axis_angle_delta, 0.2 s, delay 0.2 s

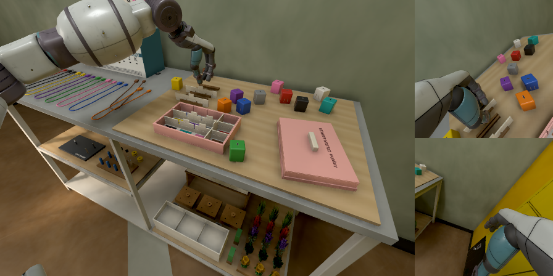R 635 -538 248, 0 0 -100, 100 0 0, 119, tips 21 -14 152, 30 130 154, 6 130 155. L 768 513 108, 6 -1 -100, -100 5 -6, 16, tips 21 -40 153, 29 -76 155, 6 -76 154. Base. Head 40 39. Camera 246 55 379, 59 50 -63, 64 -77 0

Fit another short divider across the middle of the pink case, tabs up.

right position: 0.0 0.0 0.0; rotation: 0.92 0.39 0.09 0.1
left position: 3.2 3.6 -1.4; rotation: 0.05 -0.01 1.00 15.2; gripper: 1.6; thumb: 0.0 0.1 0.0; index: 0.0 0.0 0.0
base: 0.0 0.0 0.0
head: -0.1 0.0
